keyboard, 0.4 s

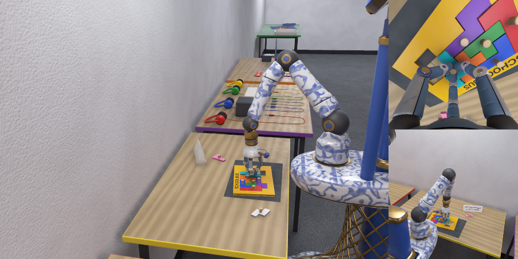R 259 862 1629, 7 100 -2, -98 6 -19, 5, tips 0 -10 146, 9 5 146, -10 6 145. Base. Camera 899, -1 36 93, 100 3 0

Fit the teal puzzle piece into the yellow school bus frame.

> d1 f5 j2 x5
